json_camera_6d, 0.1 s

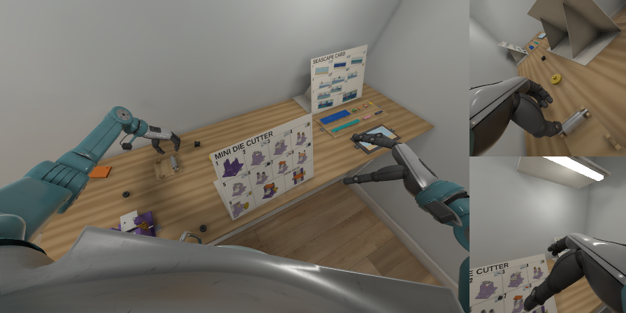R 294 6 415, -58 -4 81, 35 -91 21, 96, tips 15 -12 123, 21 106 124, 4 106 125. L -286 -30 737, 2 61 79, -92 33 -23, 42, tips 15 -18 124, 23 -75 125, 6 -75 125. Base. Camera 1552, 0 -58 -82
{"right": {"position": [0.294, 0.006, 0.415], "rotation": [-0.734, -0.409, -0.542, 0.352, -0.912, 0.210], "gripper": 0.096, "thumb": [0.015, -0.012, 0.123], "index": [0.021, 0.106, 0.124], "middle": [0.004, 0.106, 0.125]}, "left": {"position": [-0.286, -0.030, 0.737], "rotation": [0.397, 0.725, -0.563, -0.918, 0.325, -0.228], "gripper": 0.042, "thumb": [0.015, -0.018, 0.124], "index": [0.023, -0.075, 0.125], "middle": [0.006, -0.075, 0.125]}, "base": [0.000, 0.000, 0.000]}

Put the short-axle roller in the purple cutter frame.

{"right": {"position": [0.294, 0.005, 0.415], "rotation": [-0.734, -0.409, -0.542, 0.353, -0.912, 0.210], "gripper": 0.096, "thumb": [0.015, -0.012, 0.123], "index": [0.021, 0.106, 0.124], "middle": [0.004, 0.106, 0.125]}, "left": {"position": [-0.297, -0.016, 0.752], "rotation": [0.405, 0.745, -0.530, -0.914, 0.331, -0.234], "gripper": 0.042, "thumb": [0.015, -0.018, 0.124], "index": [0.023, -0.075, 0.125], "middle": [0.006, -0.075, 0.125]}, "base": [0.000, 0.000, 0.000]}
